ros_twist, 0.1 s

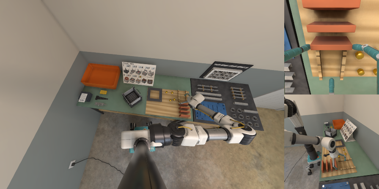R 373 -554 878, 25 -4 -97, 62 77 13, 125, tips 0 -70 200, 60 34 200, -59 34 200. Base. Camera 32 -16 1974, 39 -2 -92, -7 -100 -1

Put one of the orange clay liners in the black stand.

twist: {linear: {x: 0.000, y: 0.000, z: 0.000}, angular: {x: 0.00, y: 0.00, z: 0.00}}
gripper: {position: 0.111}
thumb: {thumb_x: 0.000, thumb_y: -0.020, thumb_z: -0.001}
index: {index_x: 0.012, index_y: 0.001, index_z: -0.001}
middle: {middle_x: -0.013, middle_y: 0.006, middle_z: 0.000}
cmd_vel: {linear: {x: 0.000, y: 0.000}, angular: {z: 0.00}}
